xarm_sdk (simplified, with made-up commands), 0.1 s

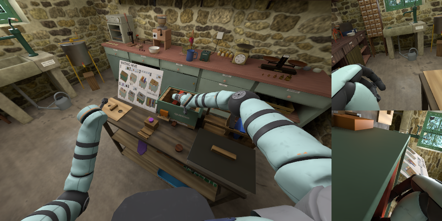R 711 -171 1054, 72 -40 -57, 52 85 6, 12, tips 15 22 104, 15 56 105, 6 38 53. L 497 301 1134, 57 -5 -82, -19 -98 -7, 23, tips 14 -14 91, 14 -64 91, 5 -36 62. Base. Head -6 45. Camera 77 -9 1567, 70 -8 -71, -11 -99 0
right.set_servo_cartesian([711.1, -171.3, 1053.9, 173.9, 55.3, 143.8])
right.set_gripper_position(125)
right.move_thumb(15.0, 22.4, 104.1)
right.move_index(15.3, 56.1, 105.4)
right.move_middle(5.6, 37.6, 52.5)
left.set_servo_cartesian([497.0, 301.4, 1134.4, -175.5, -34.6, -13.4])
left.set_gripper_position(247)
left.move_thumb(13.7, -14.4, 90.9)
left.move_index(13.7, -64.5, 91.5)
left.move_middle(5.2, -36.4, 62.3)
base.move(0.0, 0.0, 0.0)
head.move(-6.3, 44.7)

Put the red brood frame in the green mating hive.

right.set_servo_cartesian([710.2, -171.2, 1047.3, 173.9, 56.3, 143.7])
right.set_gripper_position(0)
right.move_thumb(17.1, 47.8, 94.5)
right.move_index(16.8, 29.8, 93.9)
right.move_middle(5.6, 37.7, 52.4)
left.set_servo_cartesian([496.8, 301.5, 1134.5, -175.4, -34.6, -13.4])
left.set_gripper_position(249)
left.move_thumb(13.7, -14.3, 90.9)
left.move_index(12.9, -65.4, 92.1)
left.move_middle(5.2, -36.4, 62.4)
